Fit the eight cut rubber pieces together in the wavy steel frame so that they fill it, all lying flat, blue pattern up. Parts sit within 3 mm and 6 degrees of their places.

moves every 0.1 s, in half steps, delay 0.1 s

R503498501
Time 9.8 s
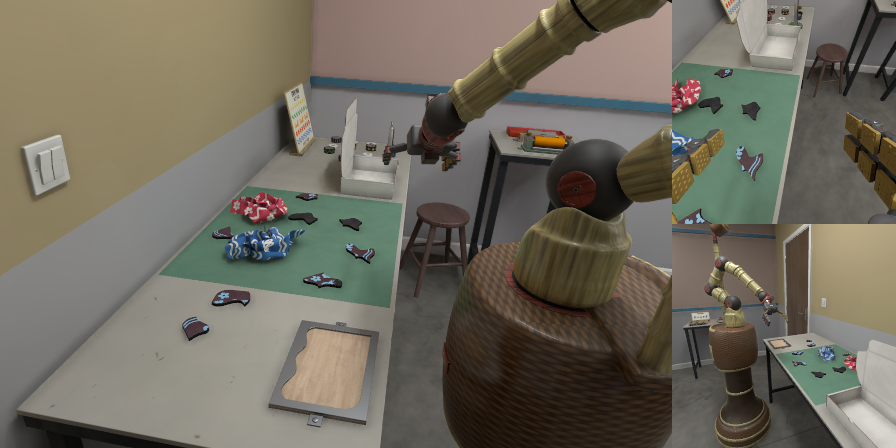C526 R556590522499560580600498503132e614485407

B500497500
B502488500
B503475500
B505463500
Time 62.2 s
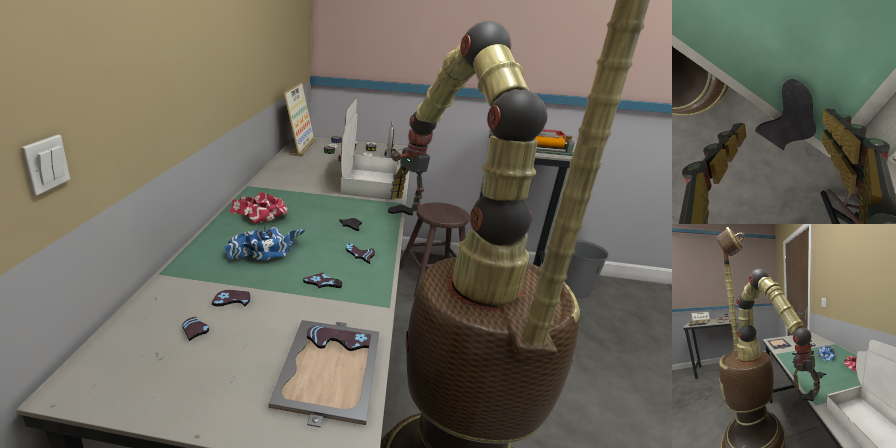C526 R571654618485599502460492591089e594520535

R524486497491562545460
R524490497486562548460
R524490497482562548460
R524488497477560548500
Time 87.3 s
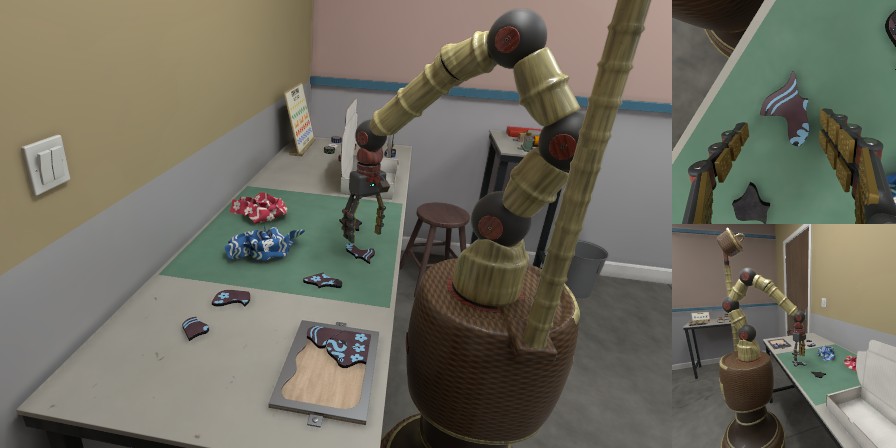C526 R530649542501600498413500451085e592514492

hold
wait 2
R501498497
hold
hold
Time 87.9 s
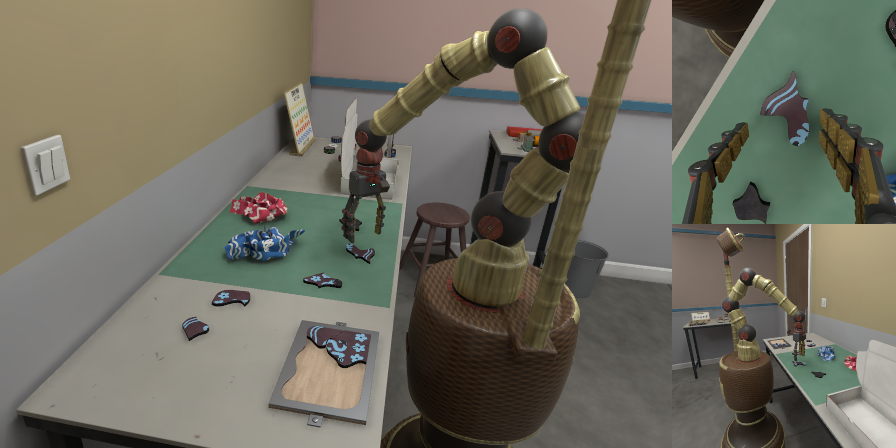C526 R530649542501600499413501451085e593514492

hold
R503504501
R503512501
R502524499501498502500
R502532499501496502500
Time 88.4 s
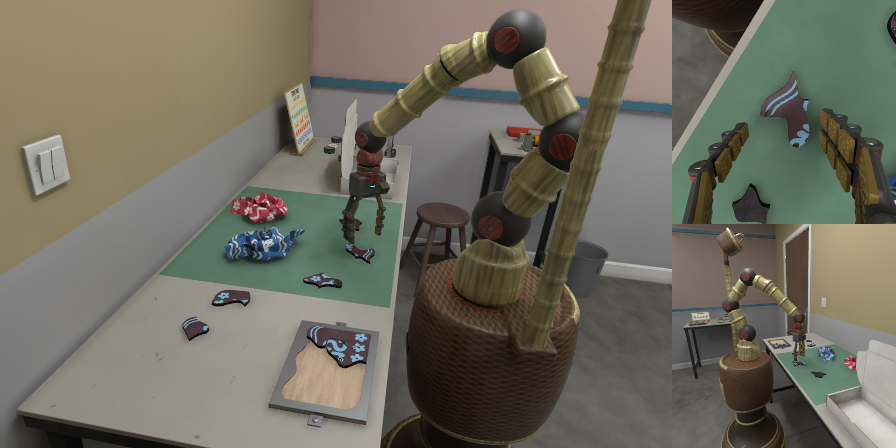C526 R530650542502600499413501451085e592514492

R503536498501496502500
R503534501
R503524501501498502500
R503516501
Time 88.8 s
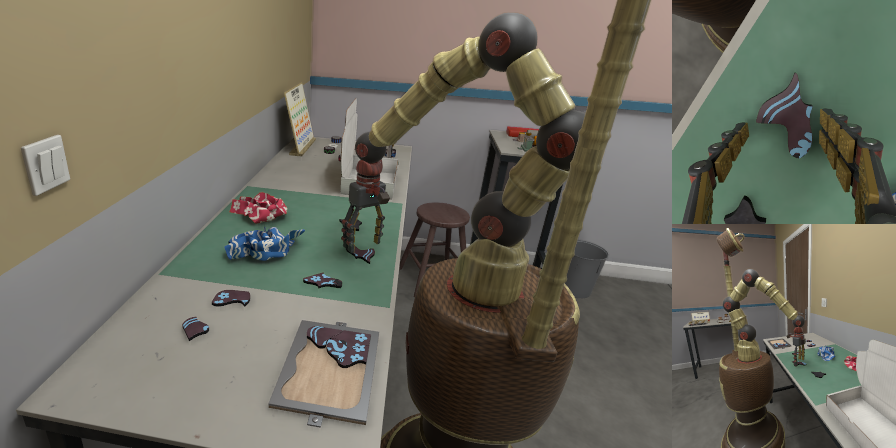C526 R530657542501600499414500449085e589516495

R502508499
R502504499
hold
hold
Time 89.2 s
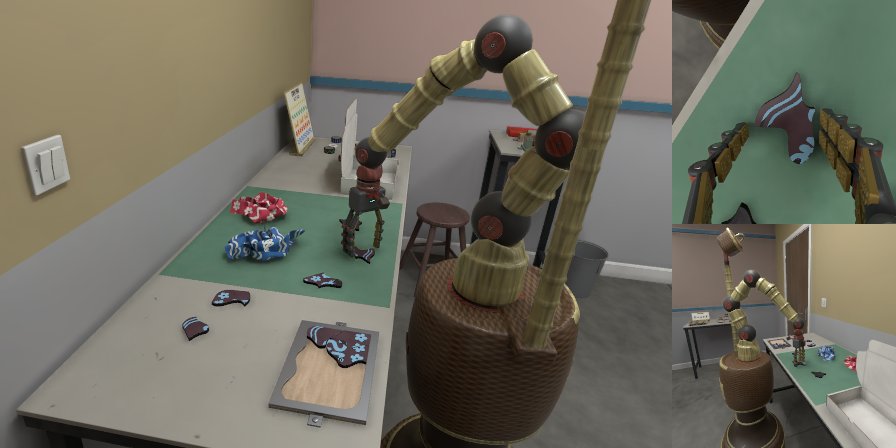C526 R530660542500600500414500449085e588517496

R502498499500500500482
hold
hold
hold
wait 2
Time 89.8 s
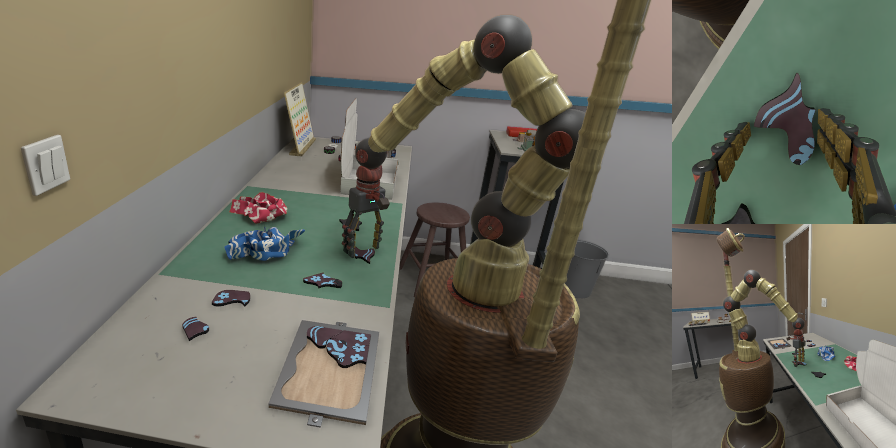C526 R530660542500600499414500449077e587517496

hold
hold
hold
hold
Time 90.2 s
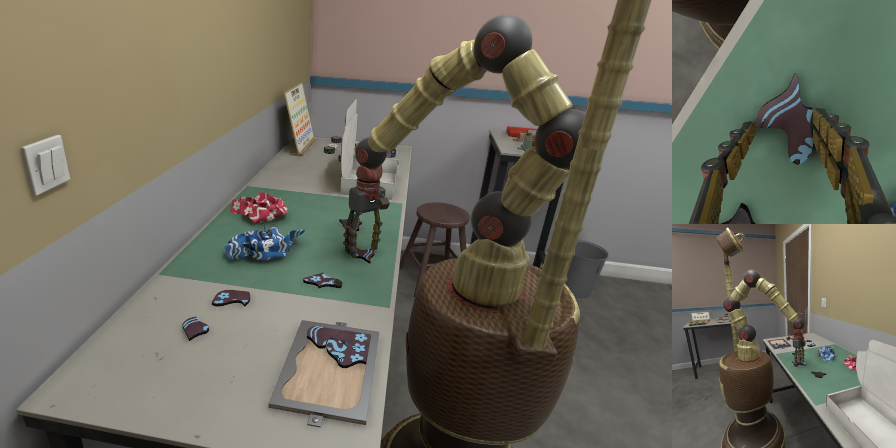C526 R530660542500600499414500449070e587517496

hold
R502490499
R502480499
R499466498500498500500
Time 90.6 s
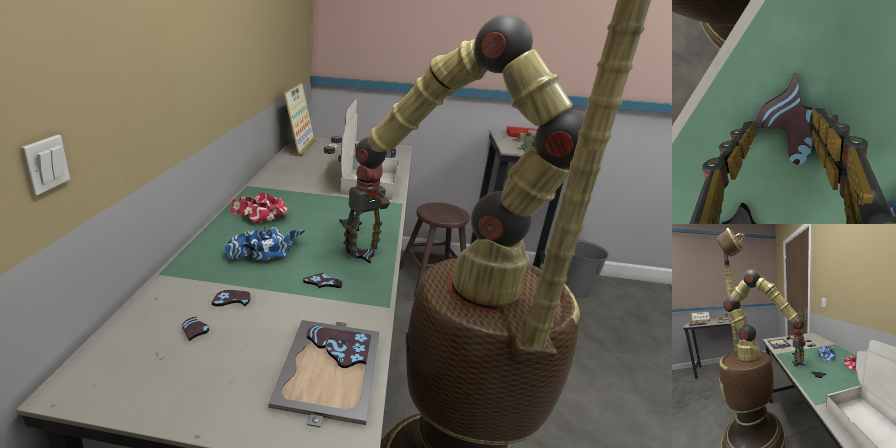C526 R530659541500600499414500449068e588517496

R496456493500494500500
R484454481500480500500
R471458466500466500500
R455474447500450500500
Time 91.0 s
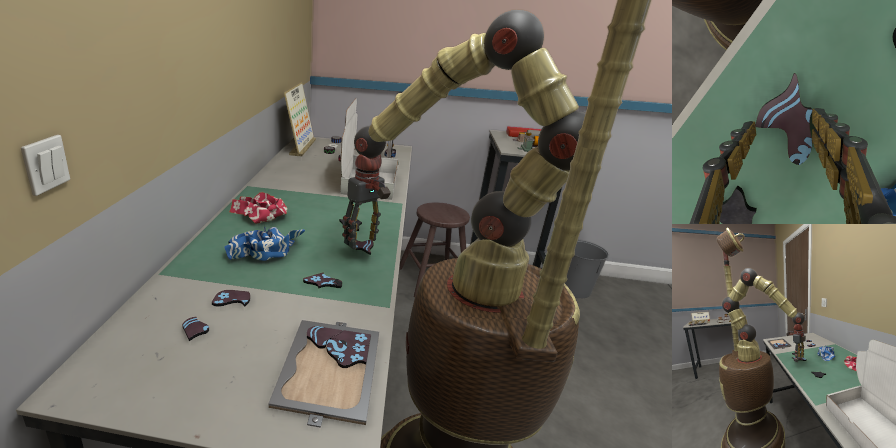C526 R527651538500600500421500438068e592514492

R443484434498436501500
R439492420498428501500
R438490411498424501500
R444488401498424501500
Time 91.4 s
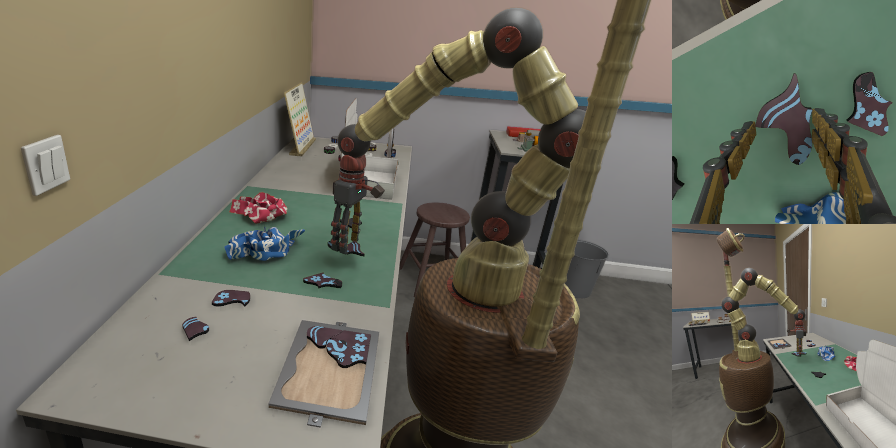C526 R516649525501600500452500412068e590514491

R448486396498424501500
R453484393498424501500
R458484390498422501500
R466486388497422502500
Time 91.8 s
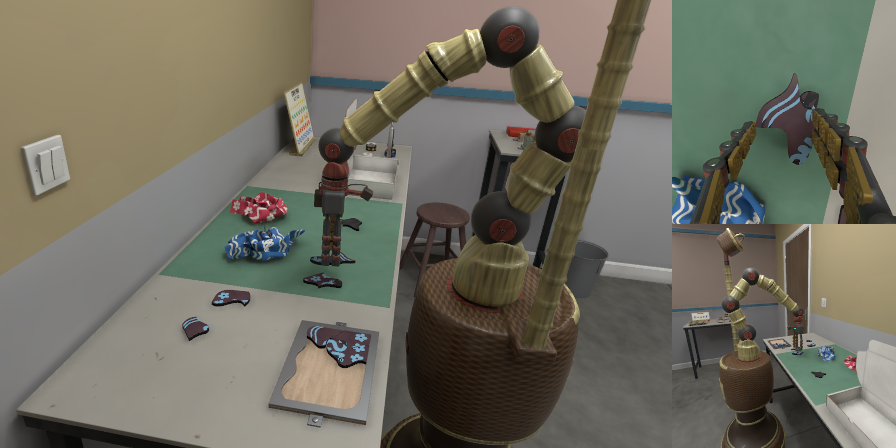C526 R506646505501600501503501400068e587513488

R472488386497424502500
R480490387496424500500
R484492386497424499500
R491496389498424501500
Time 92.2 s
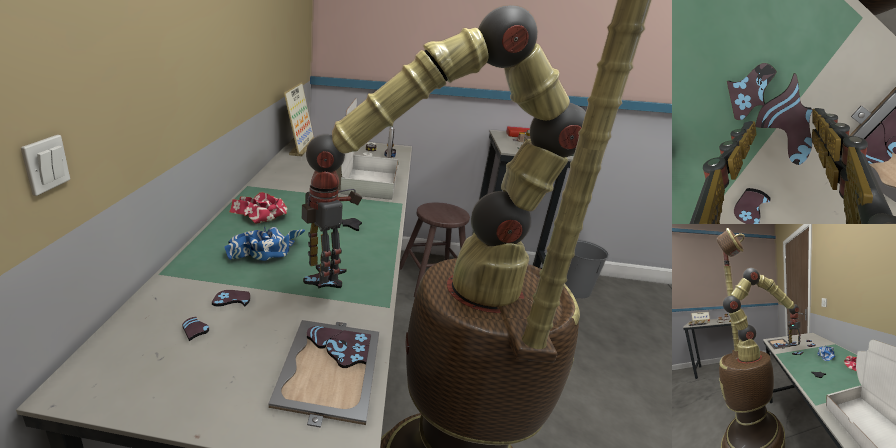C526 R501644482501600501554500416068e585513485

R499498392498424501500
R504502396496422500500
R506502399496422500500
R509506404497424499500
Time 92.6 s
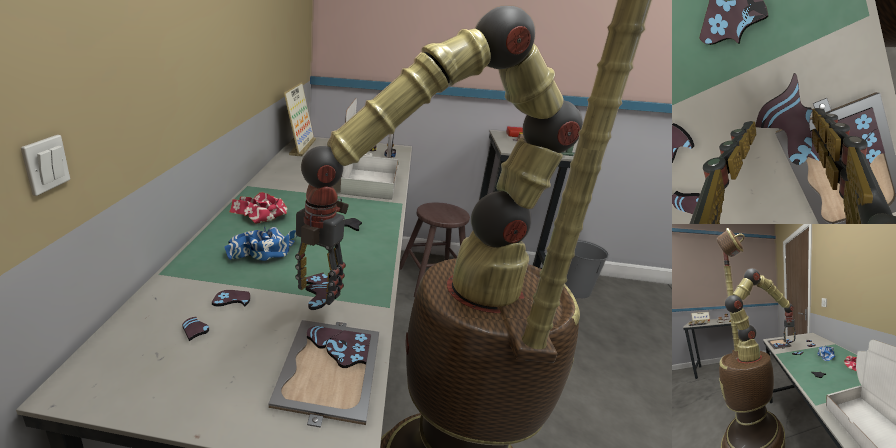C526 R500645458501600501592500461068e581513479

R513506409497424499500
R513510411497424499500
R508510414497424499500
R501514418498430501500
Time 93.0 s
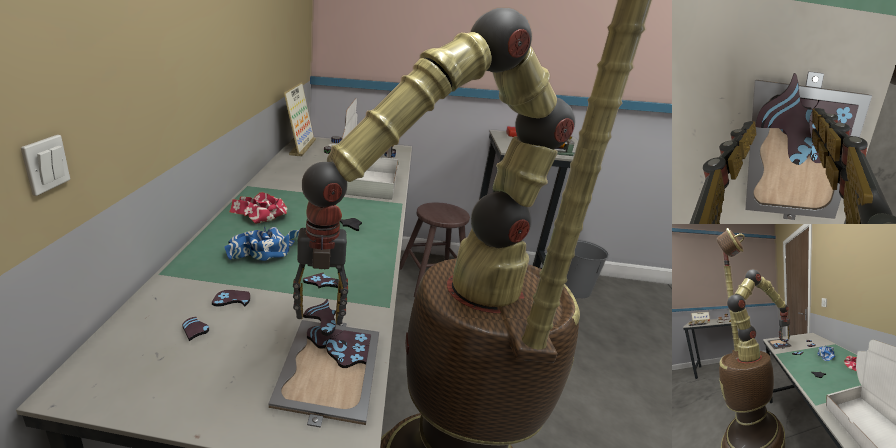C526 R502647442501600501600499506068e579514475

R496520426498438501500
R494524443496452500500
R495526464497468499500
R497522483498484501500
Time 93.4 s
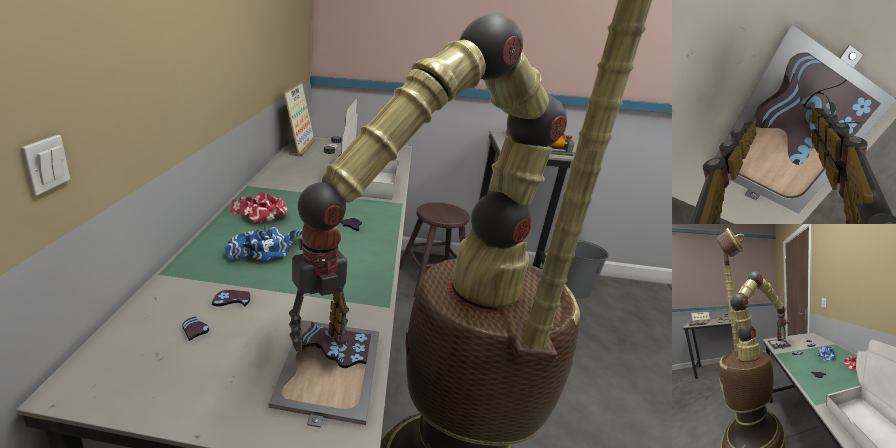C526 R501651428501600500590499544068e573517469

R501516495498494501500
hold
R502500503
hold
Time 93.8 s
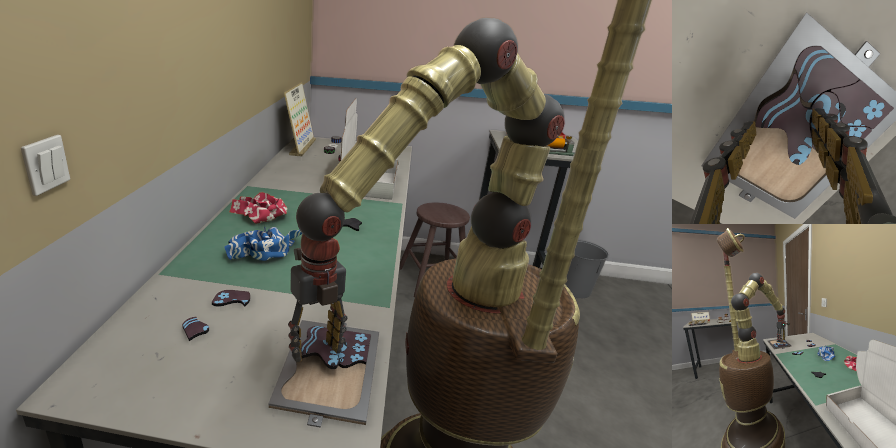C526 R500654426501600500588499548068e570518467

hold
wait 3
R502496503
hold
hold
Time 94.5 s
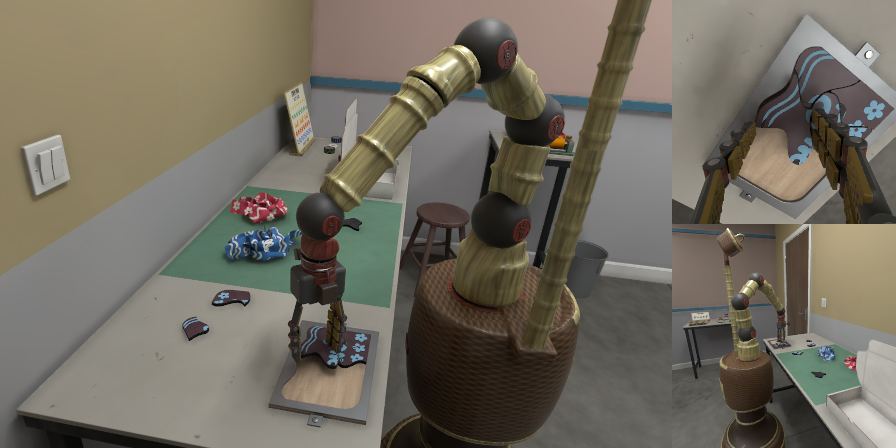C526 R500654427501600500588499548068e570518467

hold
R501498502
R501504502
R502508503
R504508502
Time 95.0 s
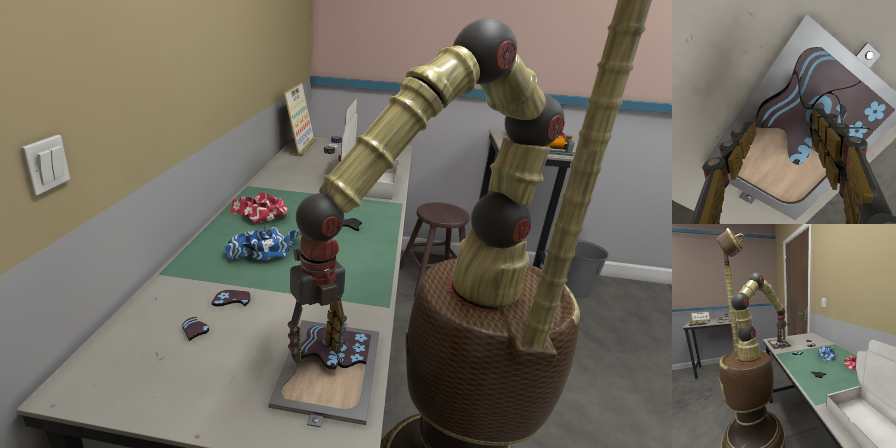C526 R500656427501600500588499548068e570519467

R503504501
R503502501
R502500503
R502500503
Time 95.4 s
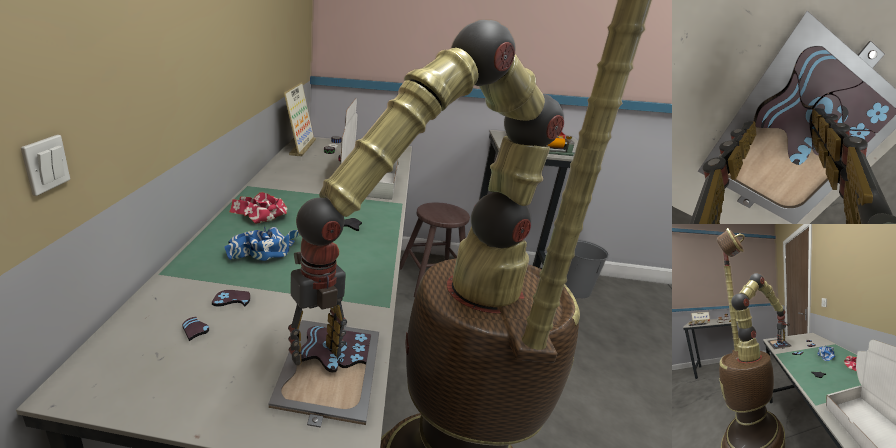C526 R500657427501600500588499548068e569519466

R502500503
hold
R502498503
hold
hold
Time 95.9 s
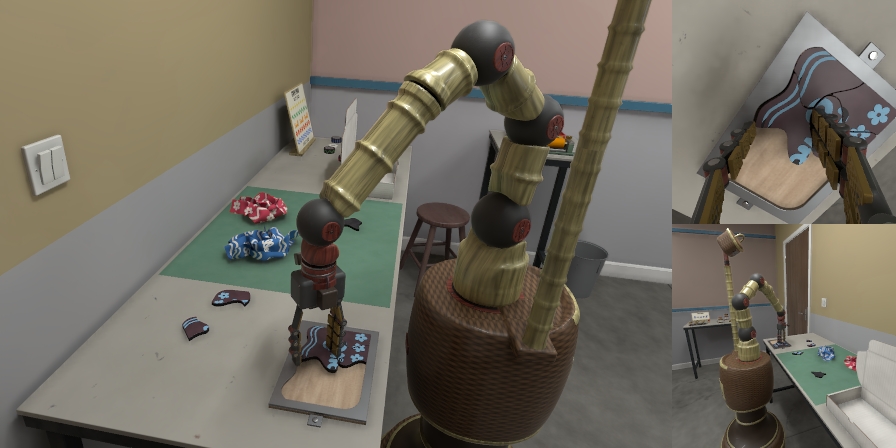C526 R500658427501600500588499548068e569519466

R502496503498500501511
hold
hold
hold
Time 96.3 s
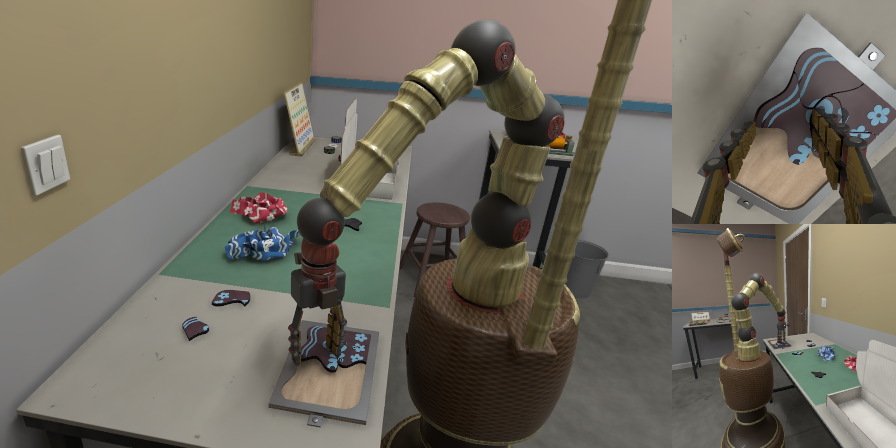C526 R500657427500600499588500548068e569519467

hold
hold
hold
hold
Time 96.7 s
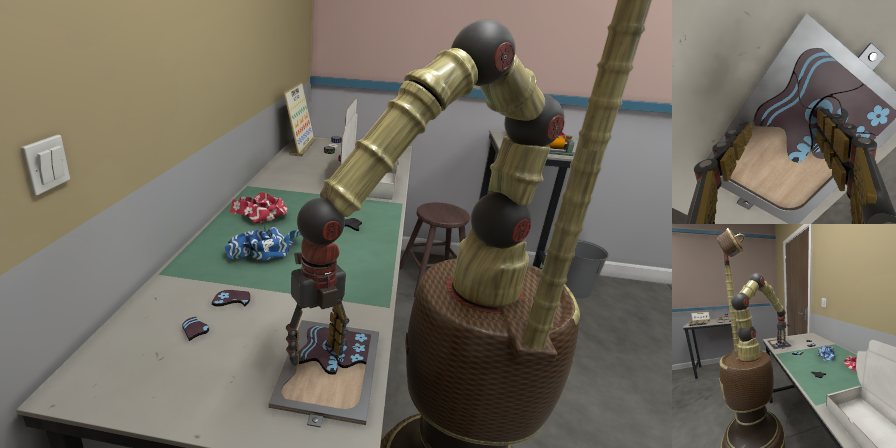C526 R500657427500600499588500548079e569519467

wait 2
R501490502
R500482504500502500500
R501470518499510503500
R501466537498522504500
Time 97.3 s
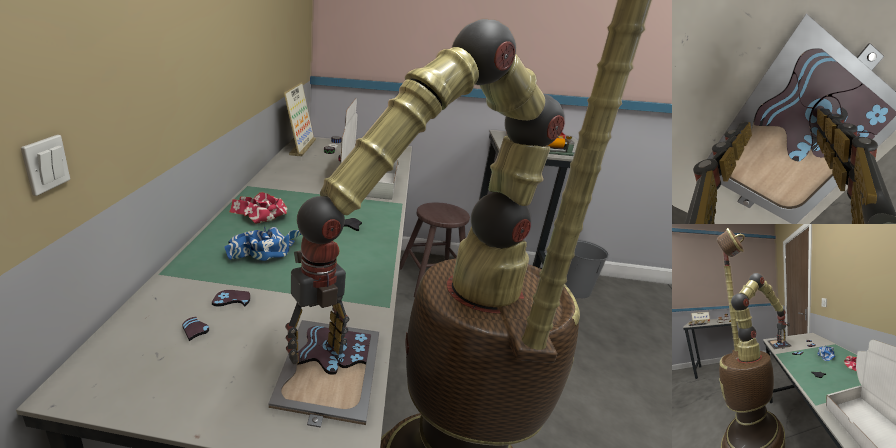C526 R500656428500600499588500547079e571518468

R494464561497540506500
R484468584495554508500
R475474603494566510500
R470478615494574510500
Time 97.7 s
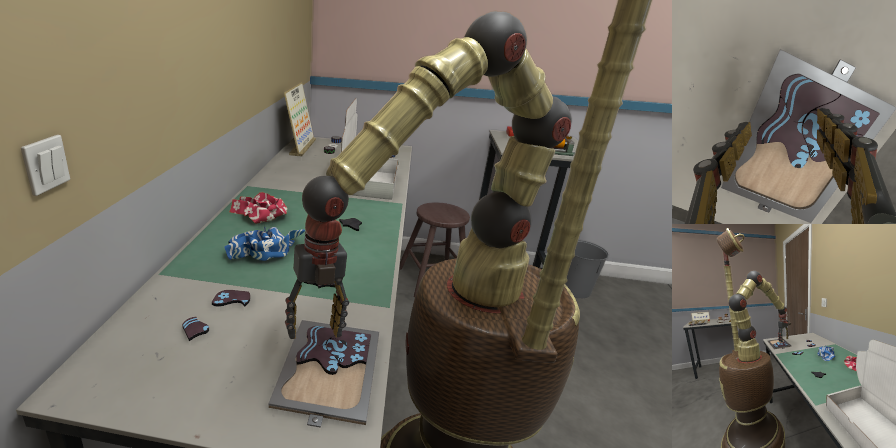C526 R498649441495600497598505519079e578515476

R468480623494576510500
R471482628494574510500
R477482634494574510500
R485484636494572510500
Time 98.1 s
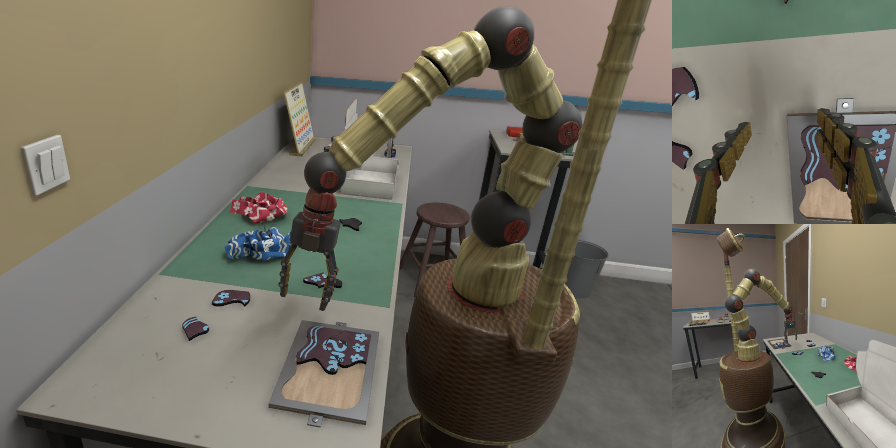C526 R492646462488599496596511474079e582513481

R492484637495570508500
R501486636496568505500
R508486637497568502500
R516486637498566501500
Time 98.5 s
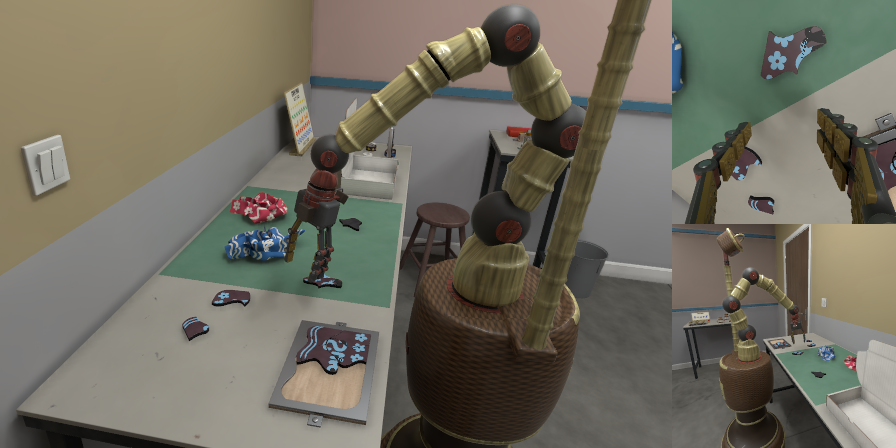C526 R490643492481598499567512427079e587512486

R526486635498566501500
R534486636497568502500e508502514
R543492632497570502500e506504515
R550498628496570500500e500504516
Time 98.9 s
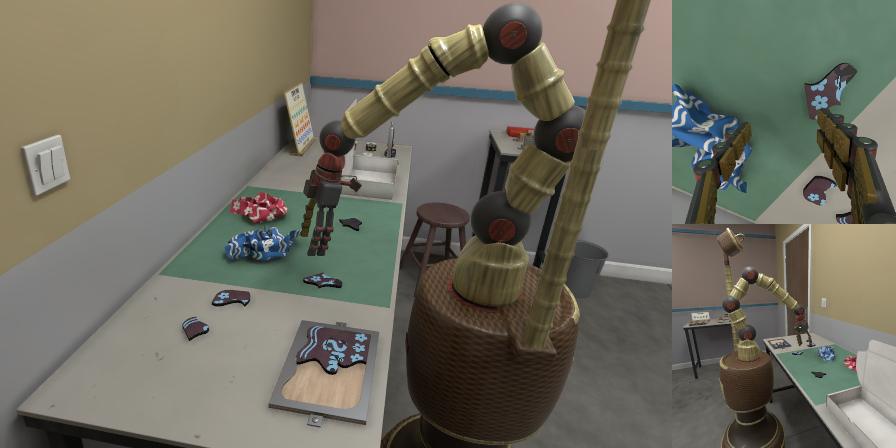C526 R494641516481598504533510406079e589512489

R557504624496570500500e497502518
R562510621497572502500e495504519
R567514614497574502500
R568514608496576505500
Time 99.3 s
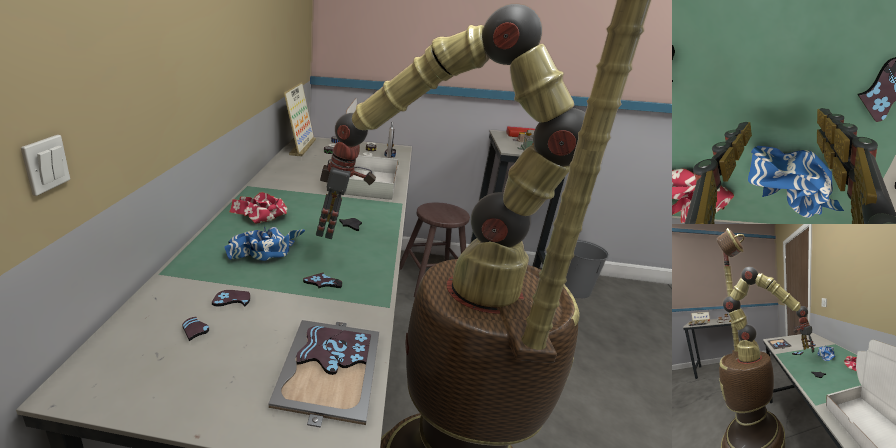C526 R507643543483598508478504403079e589512493

R566512608498578508500
R558510610500578512500
R545510613502576515500
R533512615503574517500
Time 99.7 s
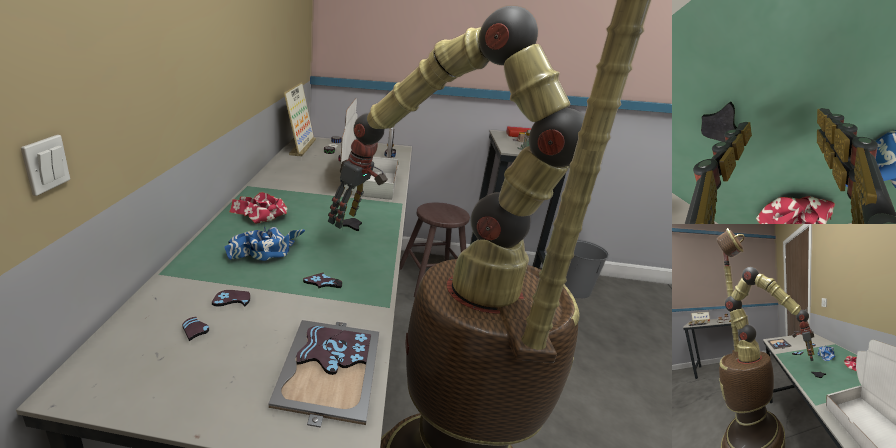C526 R519645565482597514431498428079e589513498

R524512611506566518500
R518510598505556516500
R512506572505542513500
R509502546503528510500
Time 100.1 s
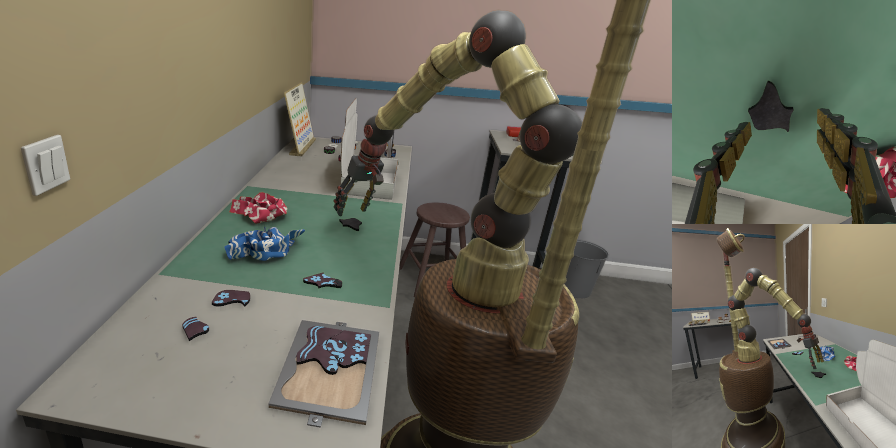C526 R523648586480595524407489464079e586516506

R503498521
hold
R500496500502500499500
hold
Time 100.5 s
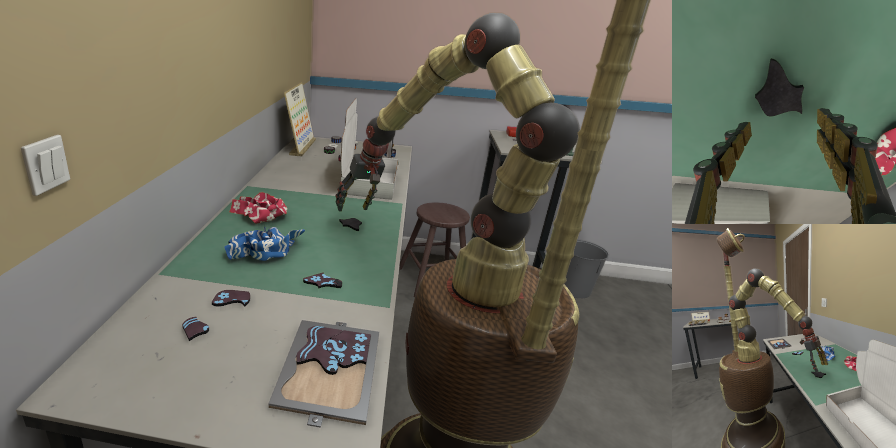C526 R524649591479594527405487471079e585516507

hold
hold
hold
R502498496
R501498495
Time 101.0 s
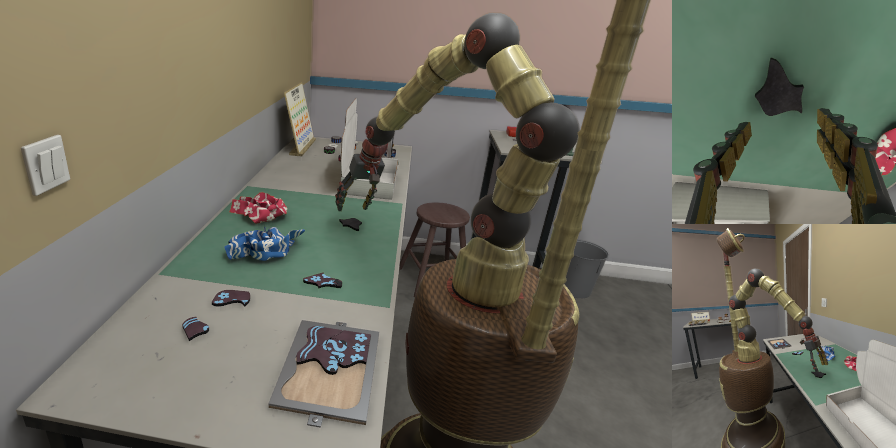C526 R524649591479594527405487472079e585516507

R501496495
hold
hold
hold
R501504497495500496500
